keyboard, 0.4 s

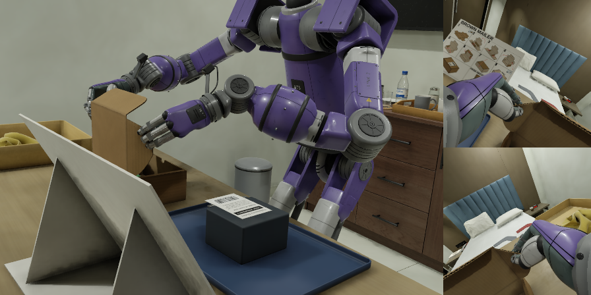R -322 228 1223, -2 51 -86, -100 -1 2, 0, tips 15 39 124, 20 52 124, 4 52 125, -13 52 121. L -155 228 985, -82 51 25, 29 1 96, 0, tips 15 -39 123, 21 -52 125, 4 -53 124, -13 -54 122. Base. Camera 417, 1 25 97, 100 -4 0

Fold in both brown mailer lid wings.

R> d30 f1 s5 k1 e14 j1 L> d5 f2 w31 k1 q14 j2
